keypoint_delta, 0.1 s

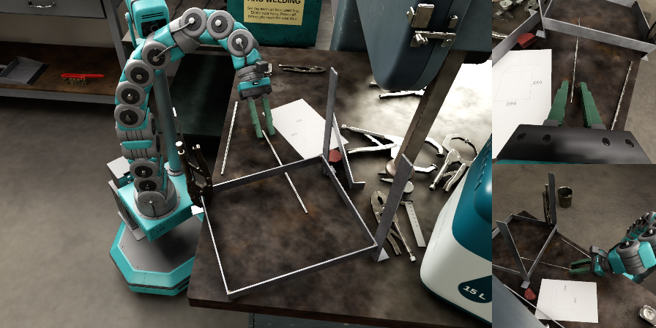R 56 657 733, 25 67 -70, -94 0 -33, 22. Camera 1637, 1 73 69, 100 -1 0

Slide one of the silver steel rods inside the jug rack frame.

R497505510499501501499501501
